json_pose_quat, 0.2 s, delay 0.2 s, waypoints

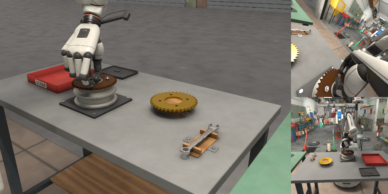R 531 -23 83, 1 -2 -100, -87 -49 0, 8, tips 25 45 155, 25 88 157, 9 61 105, -14 57 94, -30 55 85. Base. Camera 18 -751 409, 66 64 -39, 69 -73 -1
{"arm": {"position": [0.531, -0.023, 0.083], "rotation": [0.006, 0.862, -0.506, 0.012], "gripper": 0.008, "thumb": [0.025, 0.045, 0.155], "index": [0.025, 0.088, 0.157], "middle": [0.009, 0.061, 0.105], "ring": [-0.014, 0.057, 0.094], "little": [-0.030, 0.055, 0.085]}, "base": [0.000, 0.000, 0.000]}

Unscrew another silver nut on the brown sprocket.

{"arm": {"position": [0.534, -0.020, 0.081], "rotation": [0.003, 0.602, -0.799, 0.002], "gripper": 0.007, "index": [0.025, 0.087, 0.157], "middle": [0.009, 0.062, 0.106], "ring": [-0.015, 0.058, 0.093], "little": [-0.030, 0.055, 0.084]}}
